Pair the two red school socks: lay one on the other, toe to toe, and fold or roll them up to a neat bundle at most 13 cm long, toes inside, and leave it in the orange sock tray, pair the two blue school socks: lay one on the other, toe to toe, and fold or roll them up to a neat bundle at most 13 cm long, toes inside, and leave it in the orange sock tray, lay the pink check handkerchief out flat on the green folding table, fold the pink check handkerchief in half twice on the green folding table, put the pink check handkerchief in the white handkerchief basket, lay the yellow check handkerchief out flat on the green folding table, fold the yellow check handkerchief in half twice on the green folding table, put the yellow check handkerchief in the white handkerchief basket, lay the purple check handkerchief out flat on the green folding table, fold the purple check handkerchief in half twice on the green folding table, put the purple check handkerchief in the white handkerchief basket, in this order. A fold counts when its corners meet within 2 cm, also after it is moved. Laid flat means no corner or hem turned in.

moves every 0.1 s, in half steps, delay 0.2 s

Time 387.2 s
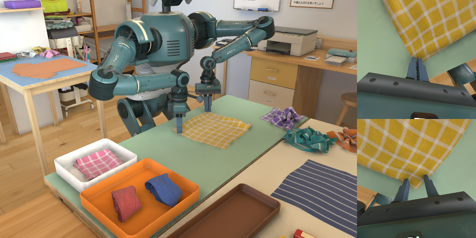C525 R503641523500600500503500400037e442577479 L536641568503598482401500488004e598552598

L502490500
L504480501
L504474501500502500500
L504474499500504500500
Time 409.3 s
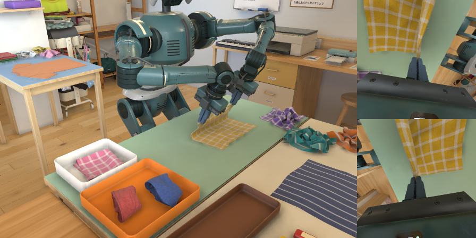C525 R523622504471593524571538440003e466568478 L560622547471593524429463560003e599549601

R521520481508500508500 L523520481508500508500
R521520483508500510500 L521520481508500510500
R520520485506500510500e538496512 L519520482506500508500
R518520486505500505500e537488509 L518520486505500505500
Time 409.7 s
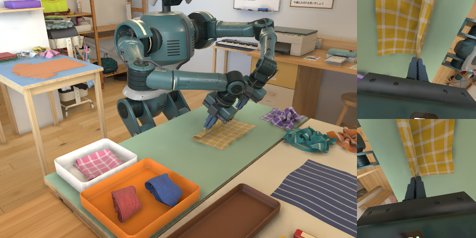C525 R529625499465589530568546443003e474571480 L566625543465589529432454557003e597555596

R514518485503500503500e527496509 L515518489505500505500
R511518488503500505500 L513518489505500505500
R510518492503500505500 L511518490503500503500
R508516494503500503500 L508518494503500503500
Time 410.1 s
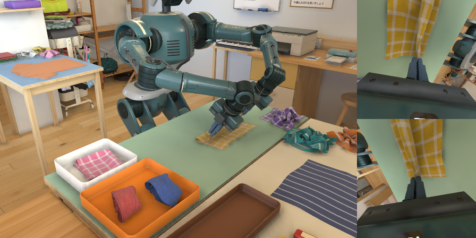C525 R533630496459585534565553445003e482570482 L570629539459585534435447555003e594561592

R506514493503500503500 L507514496
R505510495 L505510495501500502500
R502506499 L503506497
hold
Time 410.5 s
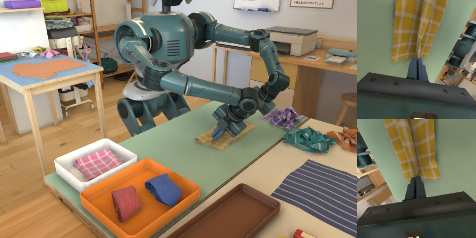C525 R535633494457582537563557447003e486572485 L572633538457583536437444553003e592565589

R500500500
hold
hold
hold
hold
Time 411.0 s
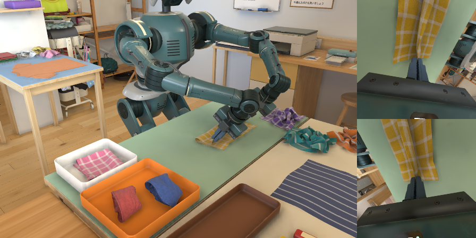C525 R535634494456582537563557447003e487573485 L573634537456582536437443553003e591566588

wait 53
R502504499 L502504500
R507508498 L504508499
R509512498 L507512498
R509512498 L507514498
R509512498 L506512500
